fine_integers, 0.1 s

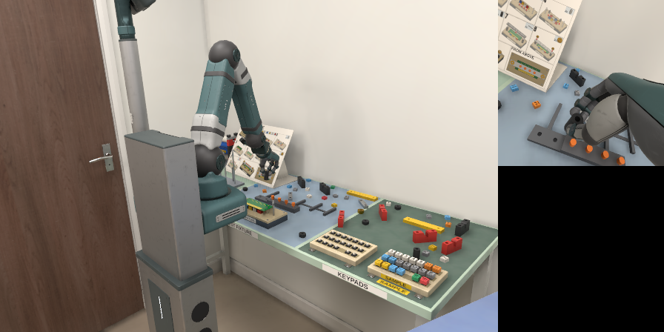R 489 188 1003, 5 37 -93, 99 -11 1, 12, tips 15 31 124, 24 57 125, 6 58 125. Base. Camera -568 -945 1518, 62 73 -30, 75 -66 -6
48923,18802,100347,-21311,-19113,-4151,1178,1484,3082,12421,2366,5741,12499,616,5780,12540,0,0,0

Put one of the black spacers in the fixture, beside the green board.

44800,21600,100337,-20364,-19901,-3886,0,1480,4022,12187,2269,5263,12335,612,5244,12235,-3,0,0
